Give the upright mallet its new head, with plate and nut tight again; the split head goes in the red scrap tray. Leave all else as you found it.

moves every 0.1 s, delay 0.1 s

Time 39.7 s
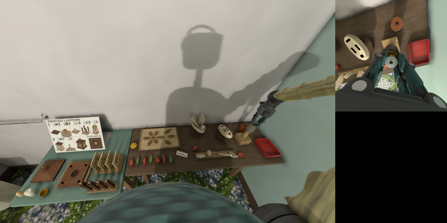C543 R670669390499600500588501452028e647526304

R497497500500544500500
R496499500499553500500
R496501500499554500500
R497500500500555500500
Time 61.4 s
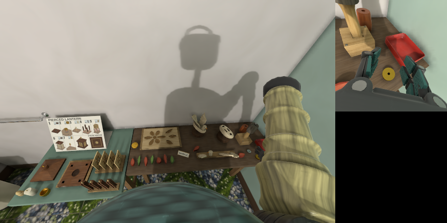C543 R687710353549559564579502438062e621570351

R476463525499507503500e471451505
R474466528499508503500e465456506
R473469531499508501500e459463508
R472471533500507499500e453470510
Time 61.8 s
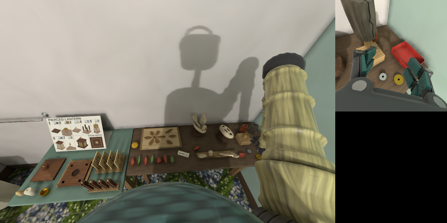C543 R677694364553562558571505430082e609549353

R474472534501507497500e447479512
R477474534501507495500e442486513
R485480529501506494500e440500515
R493487523501505494500e442513516
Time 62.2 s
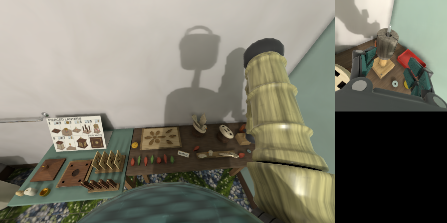C543 R667682379561559553564502423082e587538358

R504497518501504496500e467516511
R513505516
R518510513
R519510513
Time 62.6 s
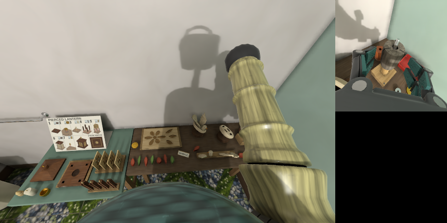C543 R670682387566555550560500420082e573544362

R516508513
R512506511
R507503505
hold
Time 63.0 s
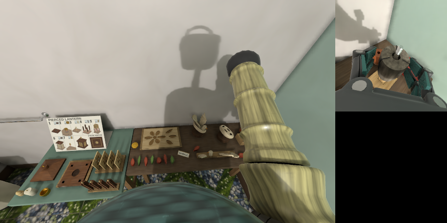C543 R677686392566555550560500420082e577549363

R500499500
hold
hold
hold
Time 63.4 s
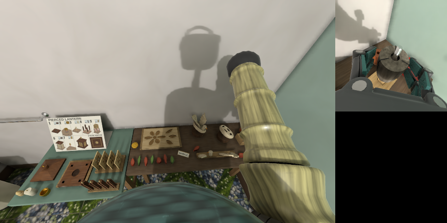C543 R677686392566555550560500420082e578550363

R501499501
R501499502500500500462e504500499
hold
hold
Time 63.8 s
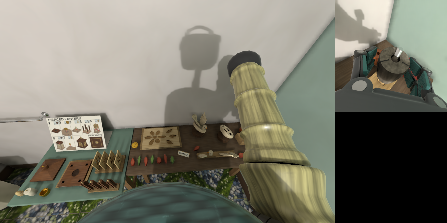C543 R677685392566555551560500420070e578550363

hold
R500498500
R500487500
R500474500
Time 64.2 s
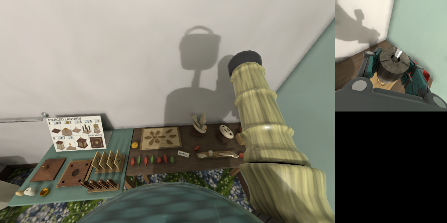C543 R677685392566555550560500420056e578549363

R499465499e498468491
R498461499e498464488
R499459500e496464487
R500461500e494466487
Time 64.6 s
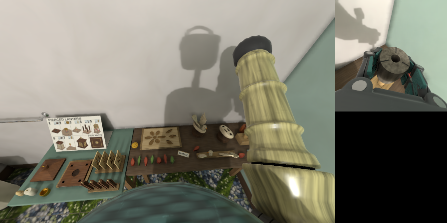C543 R677670393566555551561500420056e577537359

R500463500e494469488
R501468499500501500500e496473488
R508479496501503503500e508480488
R517494491501506505500e521487489
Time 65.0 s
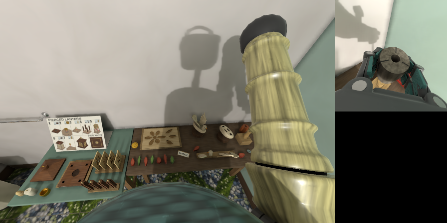C543 R678656392566556550560501420056e575523354

R529509486501507506500e534499492
R538518482500508505500e540509495
R540524479500509503500
R538525479500509501500
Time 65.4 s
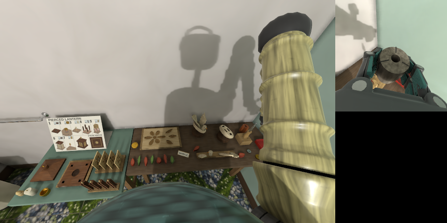C543 R691661385567561543550506413056e588522350

R536527480499509499500
R534530481499509498500e514541512
R531535483499509497500e508548515
R528539483499509497500e502555517
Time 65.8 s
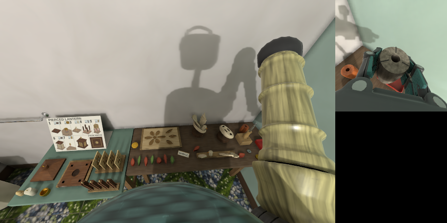C543 R708674377573560532538504407056e598537354

R523542486499508496500e497560517
R518544489499507496500e495564515
R512546492499506496500e493564512
R507546494499505497500e492561509
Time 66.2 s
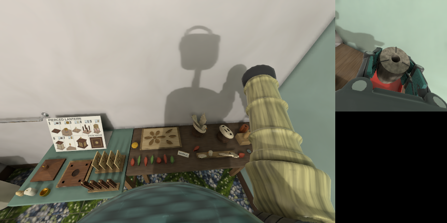C543 R718693372579557523527501404056e598562360

R503540496e491550506
R500529498500501499500e494537502
R499515498e496520501
R498503499e500505500
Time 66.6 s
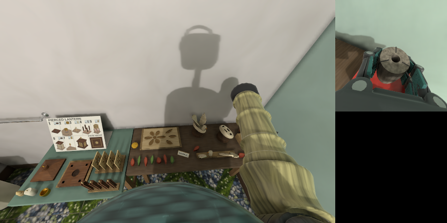C543 R720709370581555519523500403056e595585362

Re500499500
hold
R499501500500501500500
R499509501
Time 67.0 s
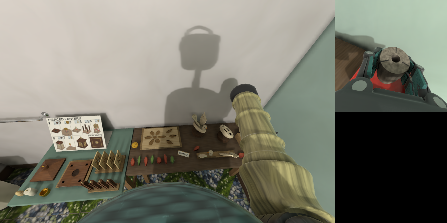C543 R720709370581555519523500403056e595585363

R498517501e501518499
R498520499e503519498
R499518499e502518498
R499515499e501515498
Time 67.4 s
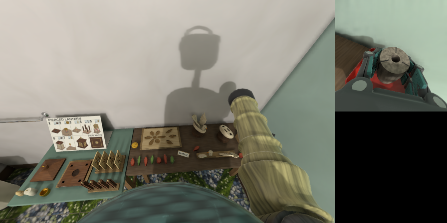C543 R720716370581555519522500402056e594592362

R498511500e499514499
R498506499
hold
R500501500
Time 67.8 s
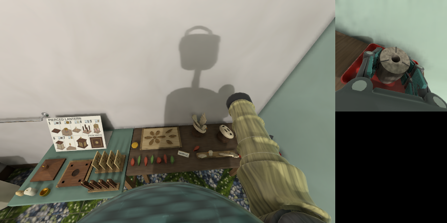C543 R720720371581555519522500403056e594597362

hold
R500500500
hold
hold
hold
R500499500
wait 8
R499499500500500500514
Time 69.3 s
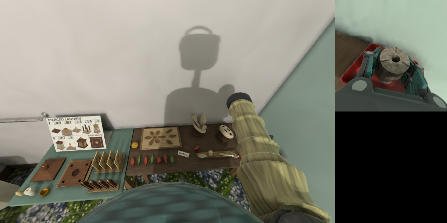C543 R720720371581555519522500403056e594597362

hold
hold
hold
R497495499
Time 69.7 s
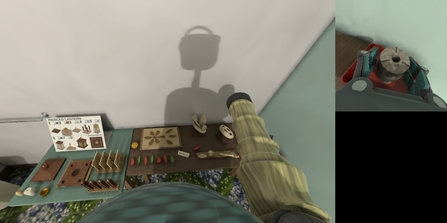C543 R720720371581555519522500403071e594597362

R492487497
R486478497
R483472496
R483468498499499502500e496459503
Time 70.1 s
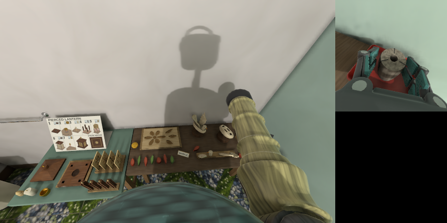C543 R716715370581555519522500403071e591591363

R483464501497497506500e506442498
R485461508494496509500e512434493
R486459516493494512500
R486458525492493514511
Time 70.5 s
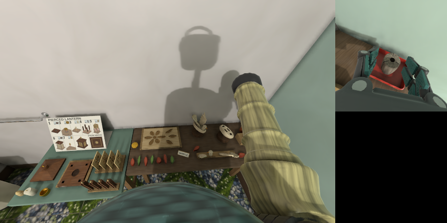C543 R709700371576562519526498404071e592568363

R486462531492492514500
R485469535493492515500
R484477537493493516500
R483486539493494516500
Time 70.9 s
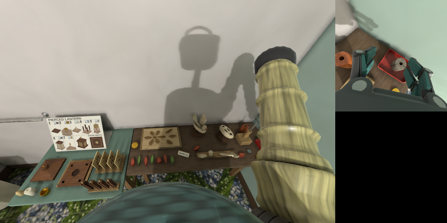C543 R703685383560578519538494408082e601542354

R481495540493495517500
R479505539494495517500
R479514537494496517500
R479523535494497518500
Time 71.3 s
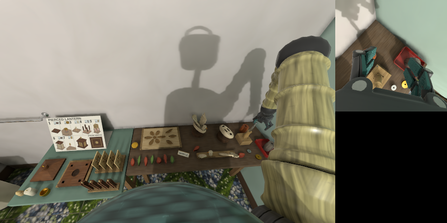C543 R695683400538591514546495411082e612536347

R480532531494498518500
R485534524495499516500
R491529515497498513500
R496519507498498509500
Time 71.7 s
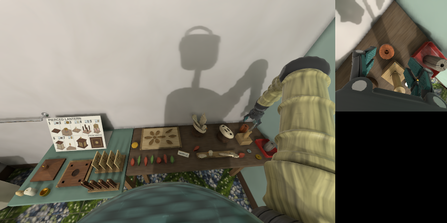C543 R686695413514599505549498413082e624552346

R498508501
hold
hold
hold
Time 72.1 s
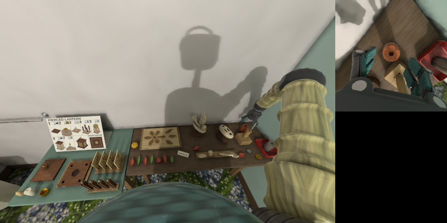C543 R685701415506600503551500414082e627559345

hold
hold
hold
R500500500
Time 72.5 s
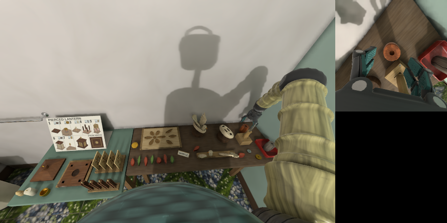C543 R685700415506600504551500414082e628559345

hold
hold
hold
R500511500
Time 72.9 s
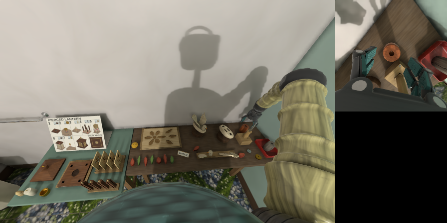C543 R685701415506600504551500414082e628559344

R502525502
R504535502
R504537503e501536503
R503532501e501534503
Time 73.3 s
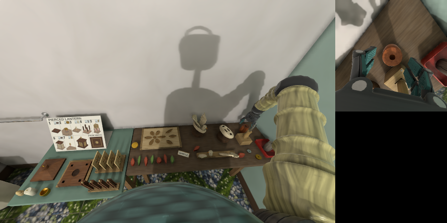C543 R686710416506600503551500414082e629568346

R501525501e499527501
R501518500
R500514500
R499508500
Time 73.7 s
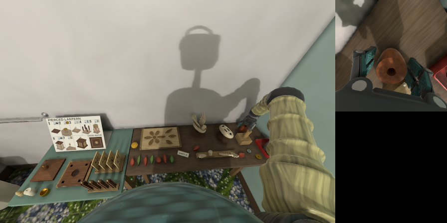C543 R686722416506600503551500414082e627581346

hold
hold
hold
hold
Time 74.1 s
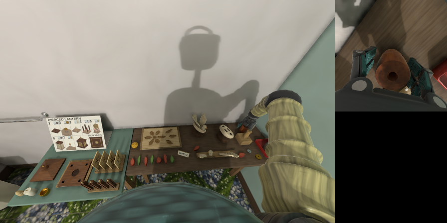C543 R687724417506600504551500414082e629583346

hold
R500500500
R500500500
hold
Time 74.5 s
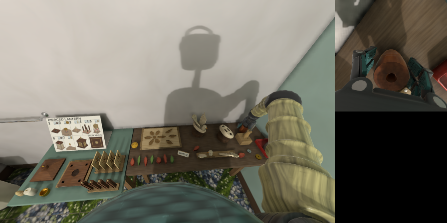C543 R688725417506600504551500414082e628584346

hold
R500499500
hold
R500499500500500500462
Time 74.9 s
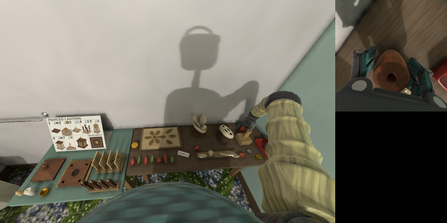C543 R688725417506600504551500414082e629585346

R499498500
hold
hold
hold
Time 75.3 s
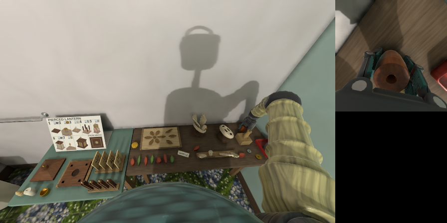C543 R688725417506600504551500414055e629585346

hold
R499495499
R499485499
R499472500
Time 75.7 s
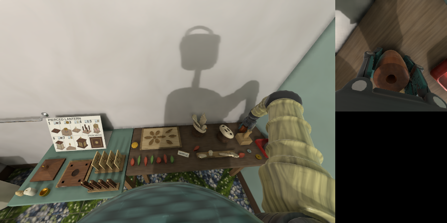C543 R688724416506600504551500414055e629584346

R499460499
R498452497e498457499
R498447496
R497444494
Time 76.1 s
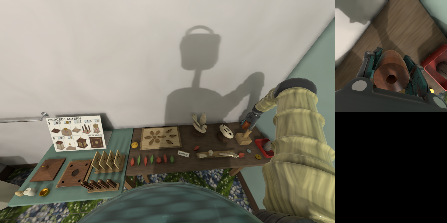C543 R687707416506600505551501414055e628569345

R497444491498500500500
R496444489
R495445486498500500500e491452490
R493447481498500500500e493450485
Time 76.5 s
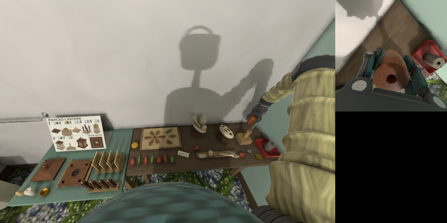C543 R687683412506600504551500414055e629547341

R491450476498500500500e500450477
R488455471498500500500e498451475
R483460466
R480470466500500500500
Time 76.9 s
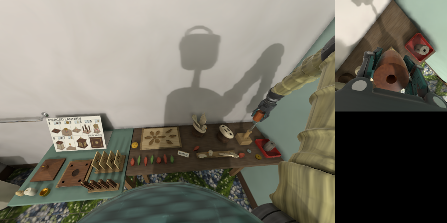C543 R682663401506600502551499414055e626525332

R480485472501500500500
R484496481501500501500e502485486
R492500491e504494492
Re502499498
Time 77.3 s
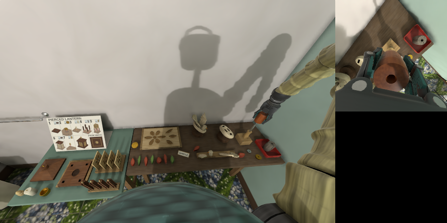C543 R676658391506600504551501414055e626511324

hold
R499498500
hold
hold
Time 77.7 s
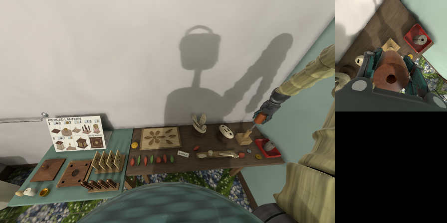C543 R675658391505600504551501414055e625511323

R497497499
R497496499
hold
hold
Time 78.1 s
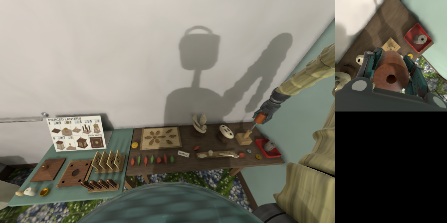C543 R675657390506600504551501414055e625510322

hold
R498498500
hold
R499501500
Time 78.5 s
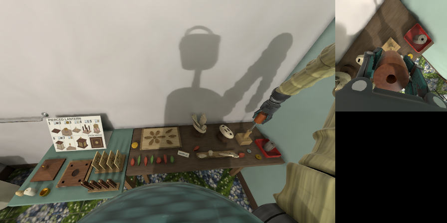C543 R675657391505600504551501414055e625510322

R500506500
R500510500
R500512500
R500512500
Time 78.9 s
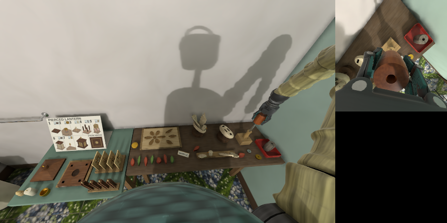C543 R675661391505600504551500414055e626512324

R499513499
R498514499
R498514500
R499515500
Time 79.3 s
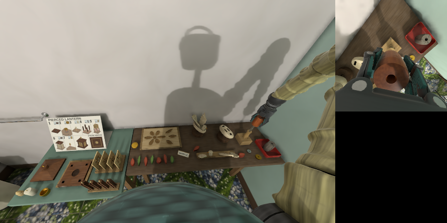C543 R675668391505600504551501414055e628516326

R499516499
R499520499
R499526499
R499527500
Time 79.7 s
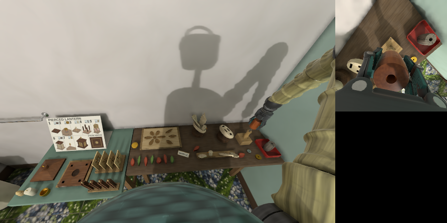C543 R675676391505600504551500414055e629522328

R499524500
R499518499
R499512499
R499506499
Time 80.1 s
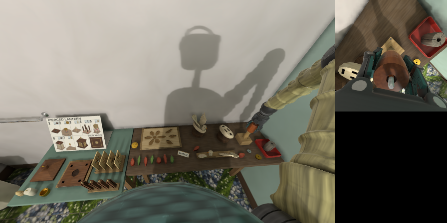C543 R675687391505600504551500414055e631530331

R499501500
hold
hold
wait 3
R500500500
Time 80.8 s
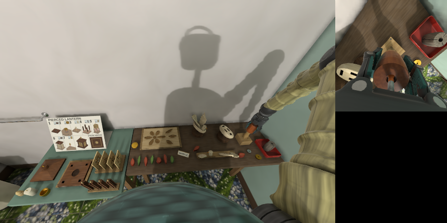C543 R675688391506600504551501414055e632532332

hold
hold
hold
R499499499
R499501499500500500521e497501503
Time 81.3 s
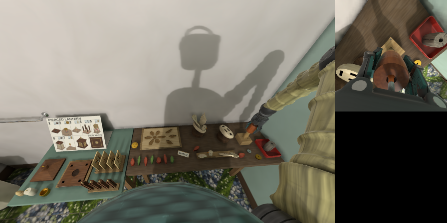C543 R675689391506600504551501414055e632532332

Re497501503
R499500500
hold
R498499499
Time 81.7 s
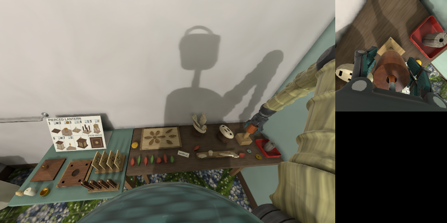C543 R676689391506600504551501414076e632533332

R490495494
R481491489
R475489486
R474489484501500499500
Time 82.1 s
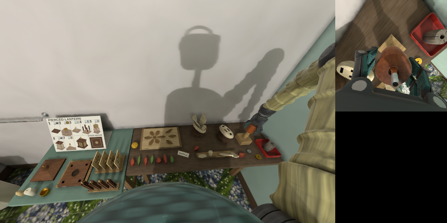C543 R671688388505600504551501414076e630529332

R475491481502498497500
R479495478504496494500
R488502472506495490500
R497510466508493488482
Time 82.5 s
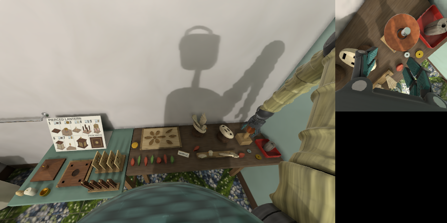C543 R662684381510599508553502415076e624520331

R507515464509492487500
R515517466509493487500e488513516
R521518469509494487500e485523523
R524518473510494487500e487532526
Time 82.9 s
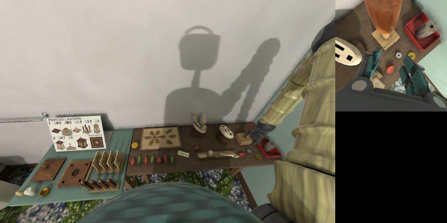C543 R664690366527594523562501422058e618521336

R527518477511495487500e495538523
R530519480512496487500e504544518
R531520484512496487500e509547514
R530522488513497487500e514551510
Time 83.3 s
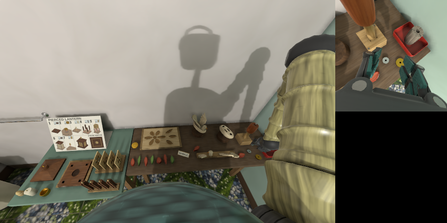C543 R676698356541582540569501427058e616536345

R527526492513497487500e516556508
R524529494512497488500
R517528496510498490500e504559509
R509525497507499492500e490554513
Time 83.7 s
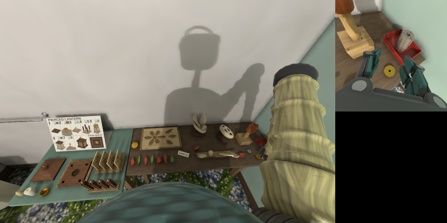C543 R688708352552565556573501431058e622559348

R502515500e490533509
R499505500e496513503
R499498500501500500500e497503502
R500499499e500502500
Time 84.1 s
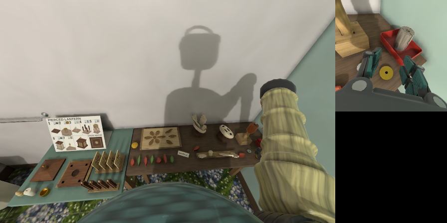C543 R690716351555558560574500432058e619573351

hold
R500502501
R499507500
R499514498
